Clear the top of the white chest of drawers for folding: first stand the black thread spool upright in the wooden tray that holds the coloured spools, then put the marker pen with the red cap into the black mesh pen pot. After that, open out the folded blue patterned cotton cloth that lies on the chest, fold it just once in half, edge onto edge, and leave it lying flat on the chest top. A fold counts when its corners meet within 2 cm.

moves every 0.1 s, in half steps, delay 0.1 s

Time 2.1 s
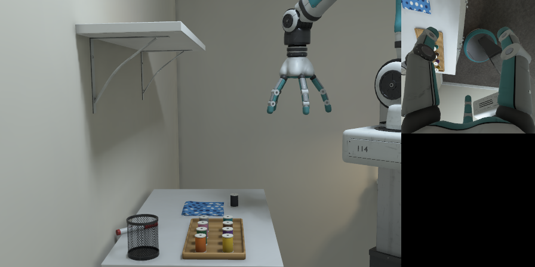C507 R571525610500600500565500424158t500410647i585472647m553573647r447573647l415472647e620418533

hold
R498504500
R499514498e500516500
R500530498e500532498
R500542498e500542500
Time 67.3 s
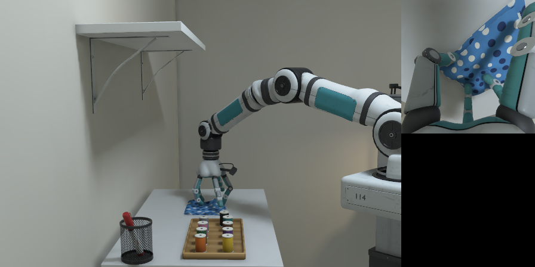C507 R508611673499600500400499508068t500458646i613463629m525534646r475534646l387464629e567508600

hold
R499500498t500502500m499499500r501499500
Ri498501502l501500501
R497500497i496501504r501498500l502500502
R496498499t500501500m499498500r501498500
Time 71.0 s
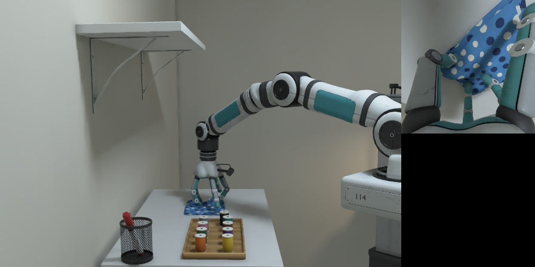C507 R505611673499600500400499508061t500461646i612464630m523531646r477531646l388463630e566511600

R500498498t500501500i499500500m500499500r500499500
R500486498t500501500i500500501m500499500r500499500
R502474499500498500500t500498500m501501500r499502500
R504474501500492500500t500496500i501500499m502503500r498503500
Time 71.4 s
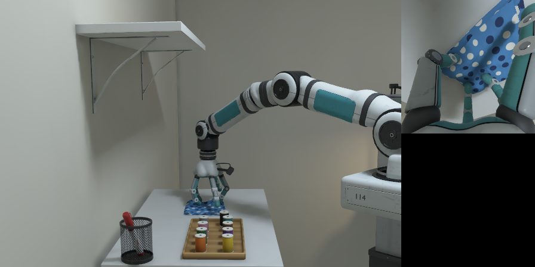C507 R505610673499600500400499508062t500461647i612464630m523531646r477531646l387463629e566510600

R505484503498488500500
R505492503498486500500
R505496503498486501500r499501500
R505494503498486501500
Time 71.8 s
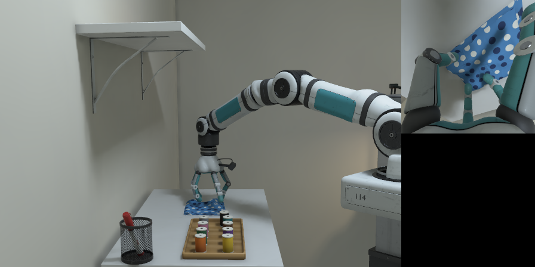C507 R506607674499600498400499499069t500457647i612464629m525534647r475534646l387463629e567510600

R505494503498486500500m500501500
R505494503498486500500
R508496502498486500500
R507496504498486501500
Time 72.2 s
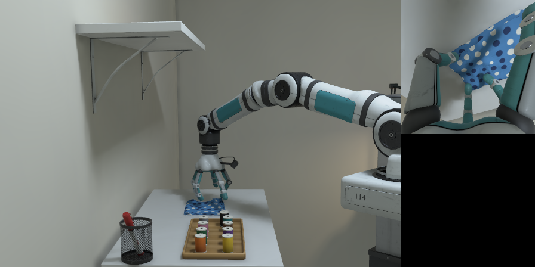C507 R507606675500600496401499488069t500457647i613464629m525535647r475535647l387463629e567511601

R505496503498488501500
R505496503498488500500
R506494501500488500500
R504496499
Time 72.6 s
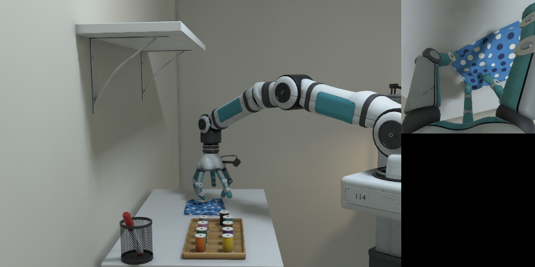C507 R508605677500600495402499479070t500457647i613464629m525535647r475535647l387463629e568513602

R502496499500498500500
R500498498
hold
hold
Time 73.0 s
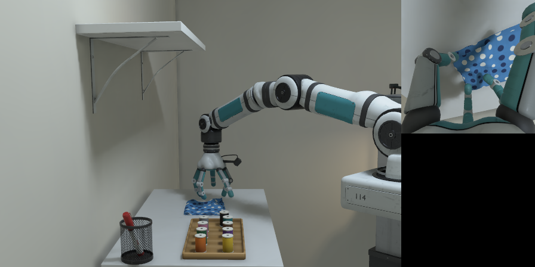C507 R509605677500600495403498477070t500457647i613464629m525535647r475535647l387463629e568513602

hold
R493504503t500503500m498497500r502498500
R486510507m499498500r501498500
R489516504t500505499i498500502m497496499r503496499l503501502
R496516499t500502500i500499500m499498500r501499500l500500499
